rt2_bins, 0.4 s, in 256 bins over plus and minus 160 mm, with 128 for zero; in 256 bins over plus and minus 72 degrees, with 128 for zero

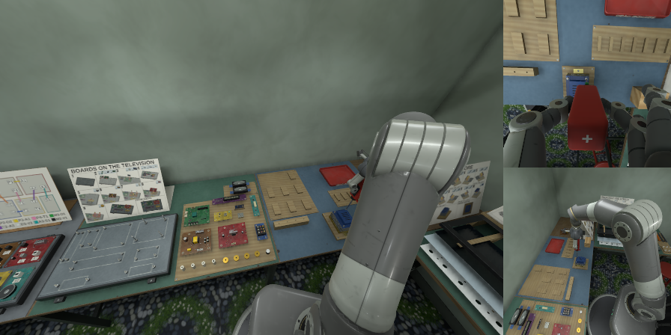R 599 -215 235, 1 -1 -100, 36 -93 1, 35, tips 0 -31 175, 30 99 175, 0 27 177, -30 95 176. Base. Camera 22 173 824, 72 14 -68, 20 -98 0

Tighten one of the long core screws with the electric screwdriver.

0 128 128 120 128 128 128 221 128 128 128 128 128 128 128 128 128 128 128 128 128 128 128
